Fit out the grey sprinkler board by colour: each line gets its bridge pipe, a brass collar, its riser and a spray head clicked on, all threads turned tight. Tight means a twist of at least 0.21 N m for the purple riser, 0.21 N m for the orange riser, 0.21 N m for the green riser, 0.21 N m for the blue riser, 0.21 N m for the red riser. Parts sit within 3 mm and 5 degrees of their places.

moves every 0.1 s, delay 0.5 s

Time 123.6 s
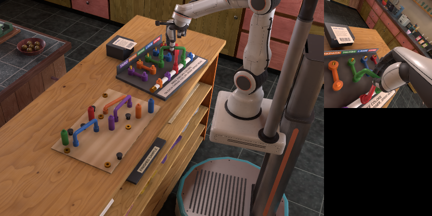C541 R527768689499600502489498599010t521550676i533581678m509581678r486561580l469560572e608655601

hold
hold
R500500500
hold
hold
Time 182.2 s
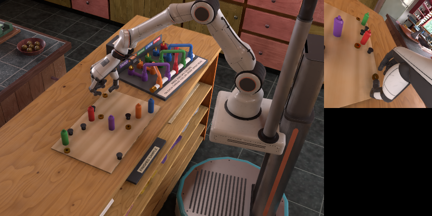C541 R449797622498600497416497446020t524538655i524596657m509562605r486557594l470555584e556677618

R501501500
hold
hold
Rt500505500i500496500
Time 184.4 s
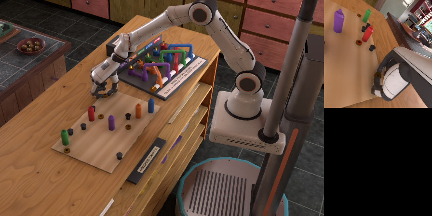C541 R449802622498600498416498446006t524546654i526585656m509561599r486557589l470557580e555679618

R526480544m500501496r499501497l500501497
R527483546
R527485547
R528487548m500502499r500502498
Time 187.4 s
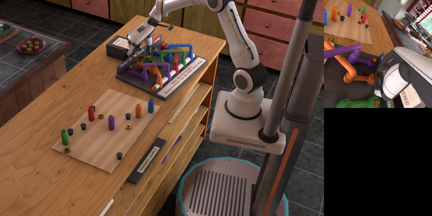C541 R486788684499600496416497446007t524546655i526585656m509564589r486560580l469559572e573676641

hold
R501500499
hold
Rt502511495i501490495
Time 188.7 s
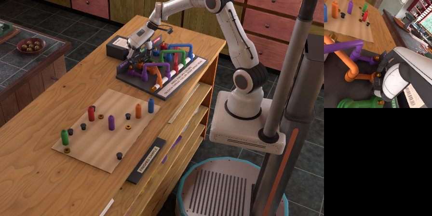C541 R486792684499600497416497446010t525544655i526587657m509564589r485561579l469559572e572677642

R500481500m500499508r500500504l501500503
R501491499m500499507r500500503l501500502
R501496499l500500502
Rr500500503l500500502
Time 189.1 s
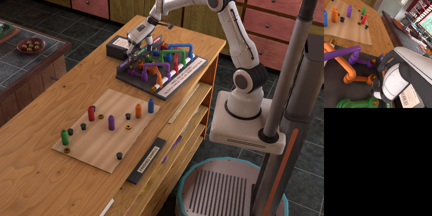C541 R486782684498600497416497446018t525539655i525593657m509563596r486557584l469556577e575674639

Rr500500503l500500503
Rr500500503
R501494499l501500502e500495500
R501486499r500500501e500486500
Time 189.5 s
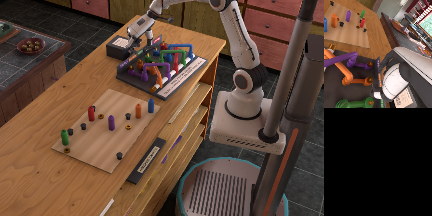C541 R486777684499600497416497446018t524539655i524594657m509562605r486557590l469556581e576673638

R501478499r500500501e500479500
R501475500e501477499
R501474500e501478499
R501476499e501478499
R501482499e500480501
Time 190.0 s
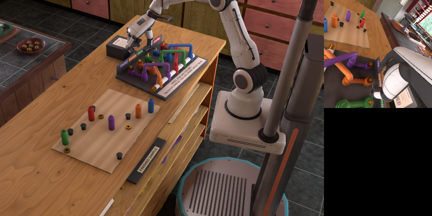C541 R486775684499600496416497446018t524539655i524594657m509562605r486557593l470556584e576670638

R501491499e499487501
hold
hold
hold
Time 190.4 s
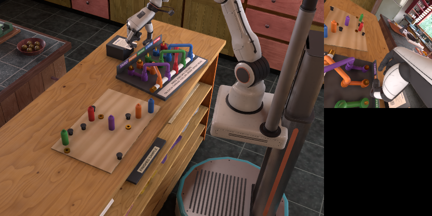C541 R486764684499600497416497446018t524539655i524594657m509562605r486557594l470556584e576660637

hold
R499496496501505498500t500499500i500501500
R497494492502509495500
R495496485503512493500
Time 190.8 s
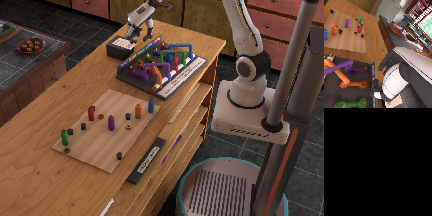C541 R486761684499600497416497446018t524539655i524594657m509562605r486557594l470556584e576657638

R493501480504514491500
R491505475504514491500
R489508470504514491500
R488509468504514492500
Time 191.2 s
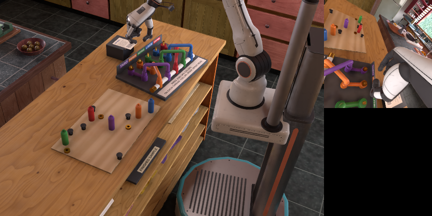C541 R486761683501600497413499451018t524539655i524594657m509562605r486557594l470556584e576656635

R488509469504513492500
R491508473504513492500
R491508476503514492500
R491508475502516494500
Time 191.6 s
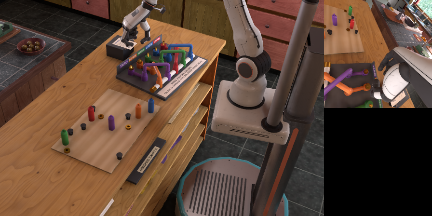C541 R482762674515599500406514470019t524538655i524595657m509562605r486557594l470556584e575653628

R490509473501517496500
R491510470500516497500
R490512469499517497500
R490512470499517497500
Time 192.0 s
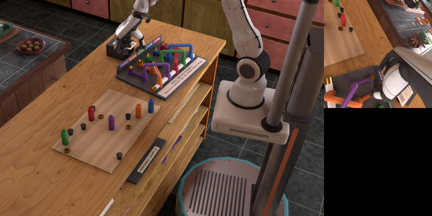C541 R478767662528596500405528491019t524538655i524595657m509562605r486557594l470556584e571653622

R490510472500517497500
R490509472500517497500
R491510472500517497500
R492510472501517499500
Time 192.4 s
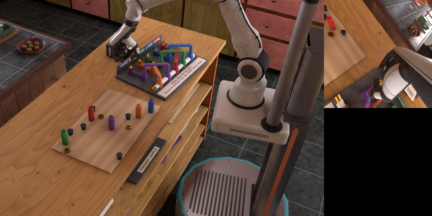C541 R473771649535594492408535515019t524538655i524595657m509562605r486557594l470556584e567654617

R493510471502517502500
R493510472502517503500
R493510472502517503500
R492510470502517503500
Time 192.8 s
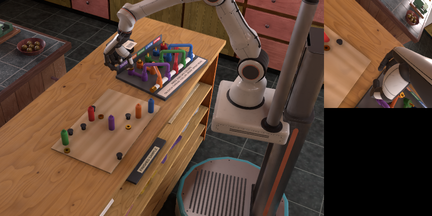C541 R468776637536591482417541538019t524538655i524595657m509562605r486557594l470556584e562656613

R492510469503517503500
R492510469503517503500
R493510470503517503500
R494509473505516504500
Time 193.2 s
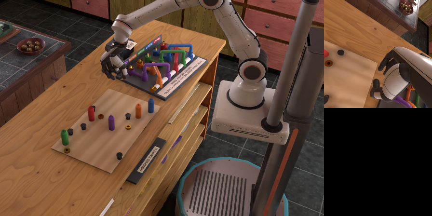C541 R464781624529592476429538559019t524538655i524595657m509562605r486557594l470556584e559657607

R494508475508515504500
R494508474509514503500
R493509472508513503500
R492511468508514503500
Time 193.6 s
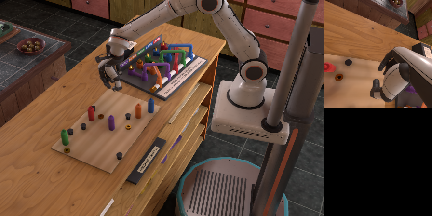C541 R459786611519595474446533577019t524538655i524595657m509562605r486557594l470556584e556659600

R491512466509514503500
R492511470510514503500
R494510477509514503500
R497508485507513503500
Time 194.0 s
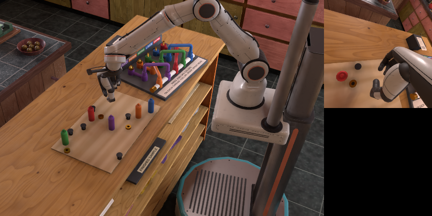C541 R455790600509598482463520591019t524538655i524595657m509562605r486557594l470556584e551664591

R499505491506511503500
R501502496504506501500
R501500499501502500500
R501499502
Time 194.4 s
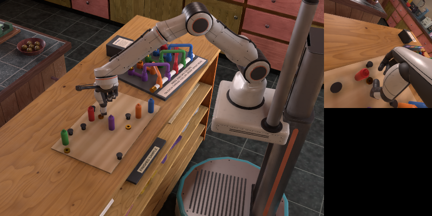C541 R450795588503600493481507598019t524538655i524595657m509562605r486557594l470556584e544672582

hold
hold
hold
R501499502
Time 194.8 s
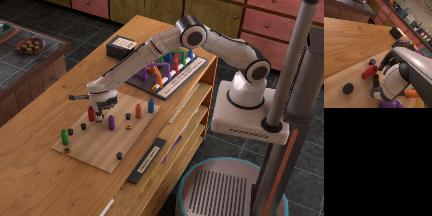C541 R449797584500600503497497600019t524538655i524595657m509562605r486557594l470556584e540680576

hold
R501499502
hold
hold
hold
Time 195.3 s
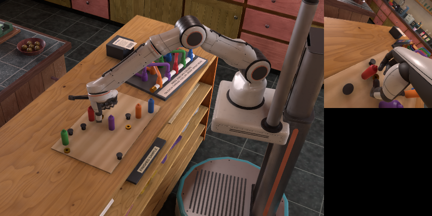C541 R449797584500600502497498600019t524538655i524595657m509562605r486557594l470556584e540680576

R502504500
R503510500500499500500
R503512501
R502509501
R501504501
hold
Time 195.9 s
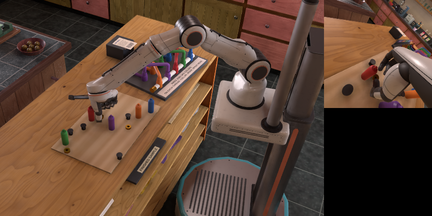C541 R449798584500600502497498600019t524538655i524595657m509562605r486557594l470556584e540680576

hold
Rt500506500i500495500
hold
Ri501495500
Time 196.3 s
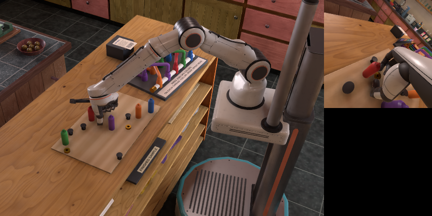C541 R450802584500600503496497600019t524538655i524595657m509562605r486557594l470556584e539682576

Ri500495500
Ri500495500
Rt500501500i500495500
Rt500503500i500500501
Rt501504498i501496498m500500499r500500499l500500499
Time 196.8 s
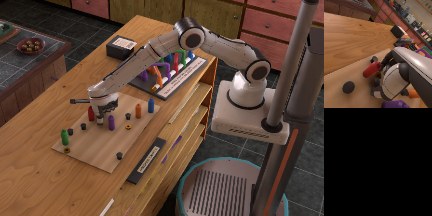C541 R450802584500600502496498600012t524543655i524591656m509562605r486557594l470556584e539682576

Rt501509496i502491496m500500496r500500496l500500496
Rt502513494i503486493m500500495l501500496
R501498500i502487494m500500495r500500496l501501496
R501494500t502514494i502486494m500500496r500500496l501501496
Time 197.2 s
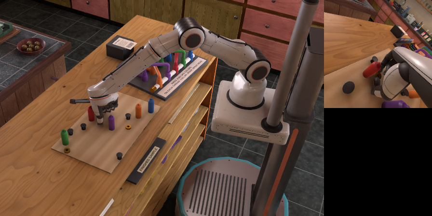C541 R450802584500600502496498600009t524544655i525586657m509562605r486557594l470556584e539682576

R503491505500501500500m500500496r500500496
R506490513500502500500m500500496r500501496l500501497
R510490524500503500500m500500496r500501496l500501497
R514488536500503500500m500500496r499501496l500501497
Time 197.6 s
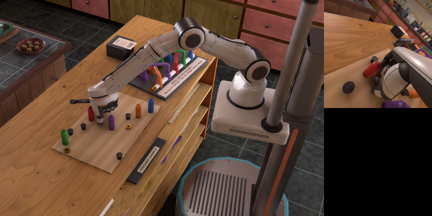C541 R450802584500600502496498600007t524546654i526585656m509562600r486557590l470556581e539682576

R517487545500503500500m500500496r499501496l500501497
R518487547
R519487547500502500500m500501497r500502498l500501498
R519487548500503500500
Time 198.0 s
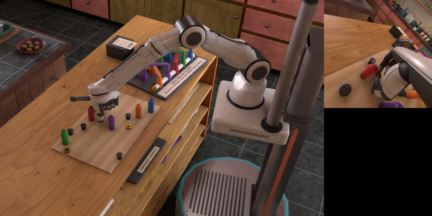C541 R451799588500600503498497600007t525546655i526585656m509562595r486558585l470557576e541678578

R519488549501503500500
R519488549501503499500m500501500r499502499
R519488547501503499500
R519487548501503500500
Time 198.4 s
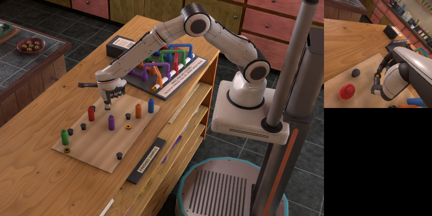C541 R459794606500600502501498600006t525546655i526584656m509562591r486558581l469559573e547668588

R519487548501504500500
R519488548501504500500
R519488548501503500500
R519488548501503500500
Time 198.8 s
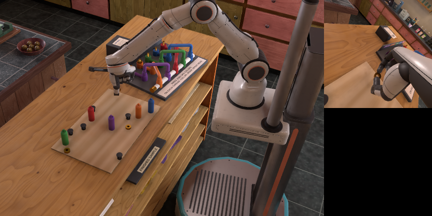C541 R466790624500600502505498600007t525546655i526584656m509563589r486560580l469559572e551663595

R519488547501503500500
R518488547501503500500
R519487548501504500500
R519488548501504500500
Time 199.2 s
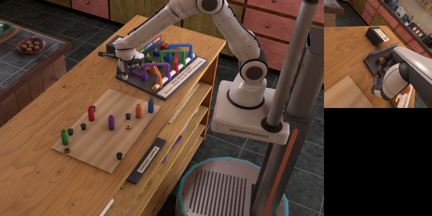C541 R475785645500600502510498599007t525546655i526584656m509564589r485561579l469559572e558658603

R519490547501503500500
R519493548501503500500
R518500545501503500500
R516510541501503500500
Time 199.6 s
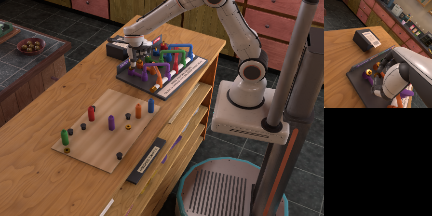C541 R485780668500600501515499599007t525546655i526584656m509564589r485561579l469559572e565654612

R513517531501503500500
R506518516
R502514505
R501506500502500500500
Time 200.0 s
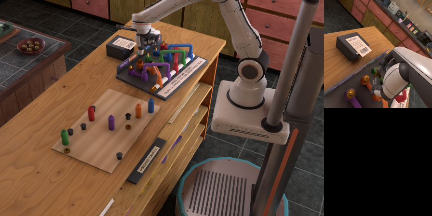C541 R493776689500600501519499598007t525546655i526584656m509564589r485561579l469559572e569653619

R501501499
hold
hold
hold
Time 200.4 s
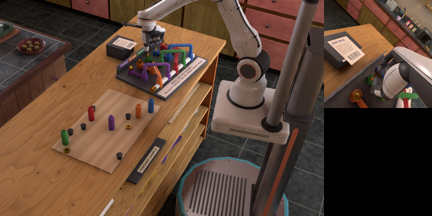C541 R498783700500600501522499597007t525546655i526584656m509564589r485561579l469559572e566657625

R501499499
R501499498
hold
hold
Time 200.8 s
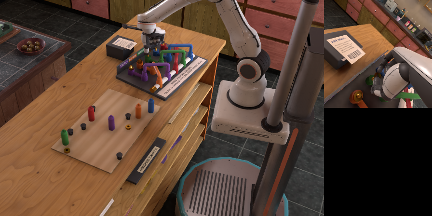C541 R498784700500600502522498597007t525546655i526584656m509564589r485561579l469559572e566657625

hold
R501502500499500503500
R501505500498500506500
R502506500498500505500
R502506500
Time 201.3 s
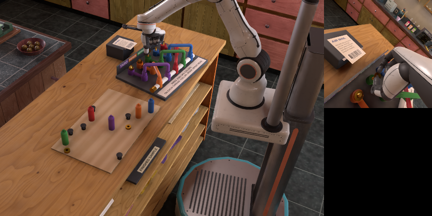C541 R498784699500600502522498597007t525546655i526584656m509564589r485561579l469559572e566657624

R501506500500500501500
R501507499
R501507499
R501506500
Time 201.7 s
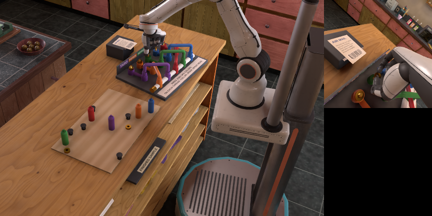C541 R498786699494600500522501597007t525546655i526584656m509564589r485561579l469559572e567656625

R501506500
R501506500
R501504499
hold
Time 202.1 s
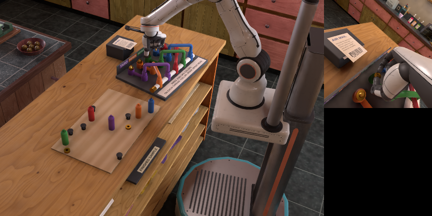C541 R498790699494600500522501597007t525546655i526584656m509564589r485561579l469559572e566657626

hold
R501501499t500507497i501493497
Rt500501500i500499500
R501500500t500499500i500501500
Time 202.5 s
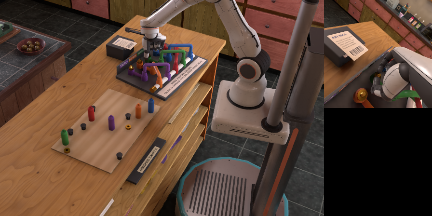C541 R497792700493600500522501597007t525546654i526585657m509564589r485561579l469559572e565658626

R501498500t500498500i500502500
R501490500t500497500i500503500
R501480499t500497500i499504500m500500501r500500501l500500501
R502471499t500495500i499507500m500499507r500500504l500499502
R502467499m500497510r500499506l501497507
R501472500m500498511r501495507l501498505
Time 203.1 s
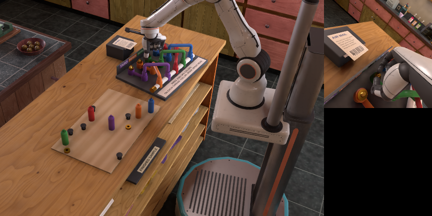C541 R497792700494600500522501597008t525545654i525585657m509564589r485561579l469559572e565658626

R500480500m499500508r500497508l501498507
R501489500m499501505r500500505l501499506
Rt500501501m500500503r500501505l501499505
Rm500500502r500500503
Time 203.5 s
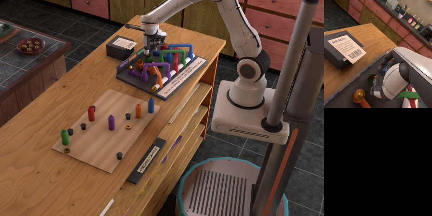C541 R498784699493600501522501597014t525542654i525590657m509563592r485561581l468559573e568655624

Rt499500500l501500501
Rr500499501
B501506500
B504516500
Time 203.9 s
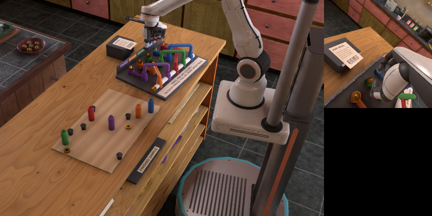C541 R498775699494600500522501597018t525539654i524594657m509562603r486558590l469556582e572652622

B506527500
B509537500
B511546500
B512554499
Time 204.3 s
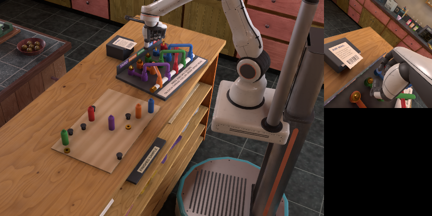C541 R498775699494600500522501597018t524539655i524594657m509562605r486557594l470555584e572652621

B513559499
B514563500
B515563500
B515564500
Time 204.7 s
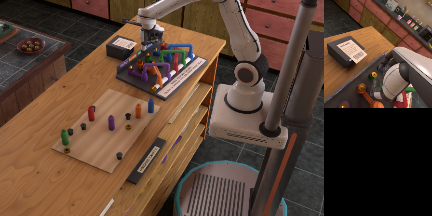C541 R492775688493600500522501597018t524539655i524594657m509562605r486557594l470556584e565652607

B514561500
B513556500
B512550499
B510542499
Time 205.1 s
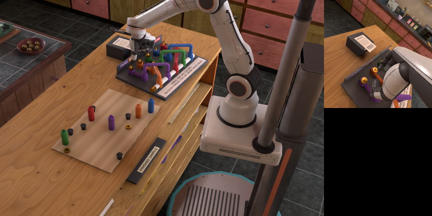C541 R481775663494600500522501597018t524539655i524594657m509562605r486557594l470556584e553652582

B507532500
B505522500
B503512500
hold
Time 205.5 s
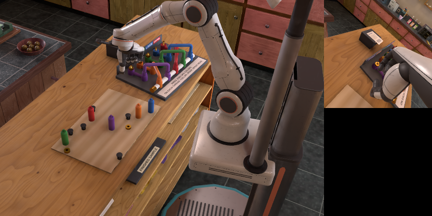C541 R469775639494600501522501597018t524539655i524594657m509562605r486557594l470556584e542652559

hold
hold
hold
R500498498
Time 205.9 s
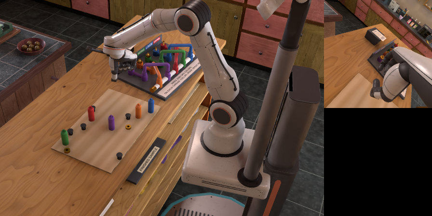C541 R464775627494600501523501597018t524539655i524594657m509562605r486557594l470556584e537652550

R497496490500502500500t500499500i499501500
R493493479500504499500
R487495465500505499500
R483499455500505499500
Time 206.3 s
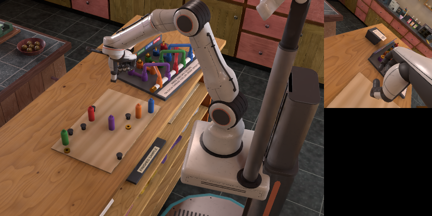C541 R463775628494600500523501597018t524539655i524594657m509562605r486557594l470556584e537652550

R481501449500504499500
R481502447500503499500
R481503447500503499500
R481505447499504499500
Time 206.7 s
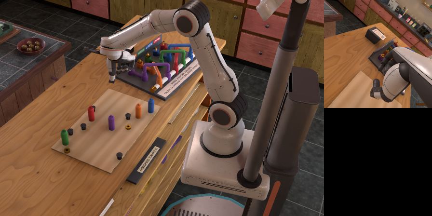C541 R461774623494600501526501597019t524538654i524595657m509562605r486557594l470556584e537652548

R480504448499505499500
R481504449499505499500
R480504448499505499500
R481504449499504499500
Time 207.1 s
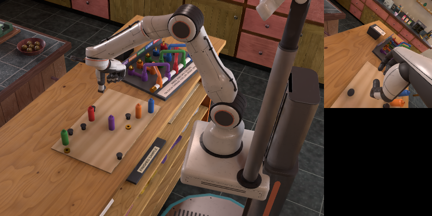C541 R452774600496600502532499595019t524538654i524595657m509562605r486557594l470556584e530654539

R481504449498504499500
R481504448498505499500
R481506450499505499500
R481508450499504499500
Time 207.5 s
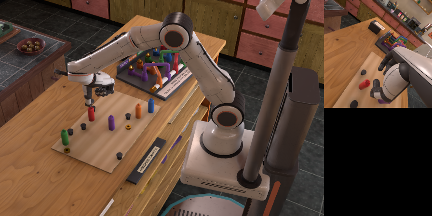C541 R442776578497600503540498592019t524538654i524595657m509562605r486557594l470556584e521659532

R482513451499505499500
R483519454499505499500
R486529462499504500500
R489535473499502500500
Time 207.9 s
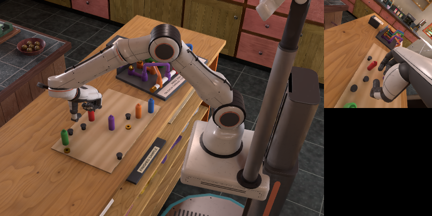C541 R433778556499600503546498589019t524538654i524595657m509562605r486557594l470556584e512667523

R494532486
R498525494498500501500
R500513499
R501503501
